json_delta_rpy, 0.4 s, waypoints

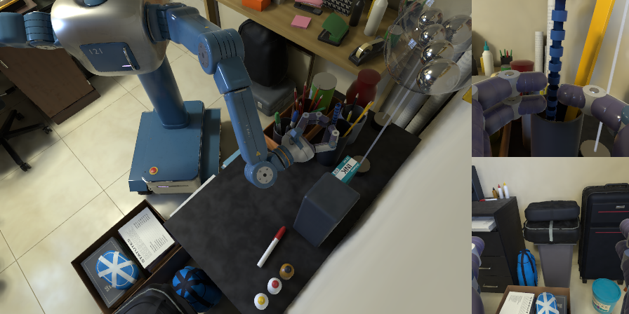R 548 -524 178, 63 77 -6, 77 -63 0, 126, tips 0 -75 146, 12 74 147, -12 74 147. L 473 670 212, -55 83 10, 83 56 -1, 8, tips 0 15 130, 12 -11 130, -12 -11 130. Camera 921 461 831, -50 -6 -87, 0 100 -7

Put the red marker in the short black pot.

{"right": {"position": {"x": 0.1, "y": -0.5, "z": -0.7}, "rotation": {"roll": 0.1, "pitch": 0.1, "yaw": 0.0}}, "left": {"position": {"x": 74.2, "y": -96.6, "z": -19.8}, "rotation": {"roll": -19.0, "pitch": -18.8, "yaw": 1.5}, "grip": 0.20, "thumb": {"thumb_x": 0.0, "thumb_y": 7.0, "thumb_z": -1.0}, "index": {"index_x": 0.0, "index_y": -9.7, "index_z": 0.1}, "middle": {"middle_x": 0.0, "middle_y": -9.7, "middle_z": 0.1}}}
